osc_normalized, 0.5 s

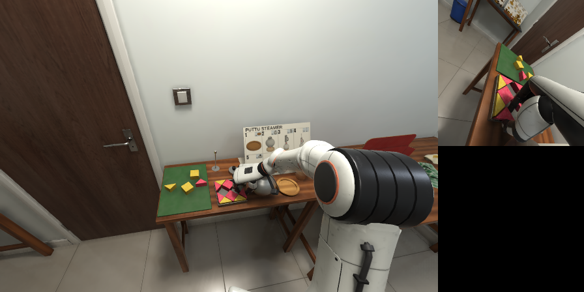R 571 199 840, 17 1 -98, -4 100 0, 9, tips 22 44 176, 22 85 178, 9 63 89, -14 60 80, -31 59 72. Camera 26 180 1522, 78 21 -59, 26 -97 0

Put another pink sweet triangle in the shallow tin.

[-0.002, 0.002, -0.004, 0.000, 0.000, 0.000, 0.84, -0.006, -0.074, 0.015, -0.008, 0.070, 0.016, 0.001, 0.000, -0.004, 0.003, -0.002, -0.002, 0.000, 0.000, 0.000]
